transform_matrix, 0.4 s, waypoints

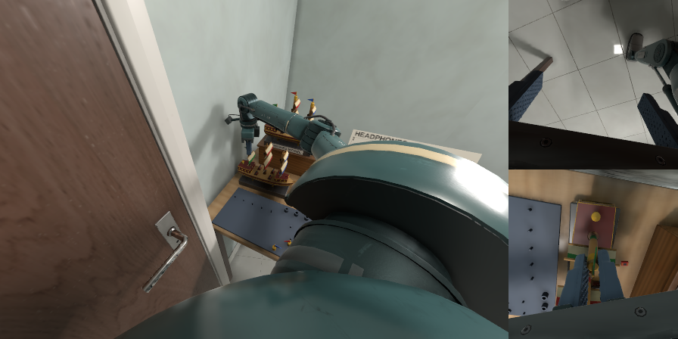R 511 -517 187, -1 0 -100, 60 -80 -1, 13. L 76 426 76, -1 1 -100, -1 -100 -1, 110. Base. Head -49 41. Camera 84 -63 622, 49 -57 -66, -75 -66 0
right matrix: 0.796 0.605 -0.006 0.511 0.605 -0.796 0.003 -0.517 -0.003 -0.006 -1.000 0.187; gripper: 0.013
left matrix: 1.000 -0.008 -0.010 0.076 -0.008 -1.000 0.014 0.426 -0.011 -0.014 -1.000 0.076; gripper: 0.110
base: 0.000 0.000 0.000
head: -0.854 0.722

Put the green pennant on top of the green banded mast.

right matrix: 0.796 0.605 -0.008 0.515 0.605 -0.796 0.002 -0.515 -0.005 -0.007 -1.000 0.186; gripper: 0.009
left matrix: 1.000 -0.008 -0.011 0.076 -0.008 -1.000 0.015 0.426 -0.011 -0.015 -1.000 0.076
